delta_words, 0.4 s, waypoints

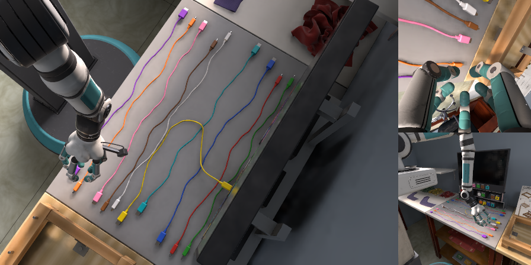R -325 1179 156, -29 79 -54, -83 -49 -27, 37, tips 0 -27 147, 25 -8 147, 15 21 146, -15 22 147, -25 -8 147. Base. Camera 1274, 1 98 22, 100 -1 0

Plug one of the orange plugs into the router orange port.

R left 14 down 19 away 1 tipaway 1 cw 4 open 1t500500500i500499500m500500501r500500500l500500500 B500500500
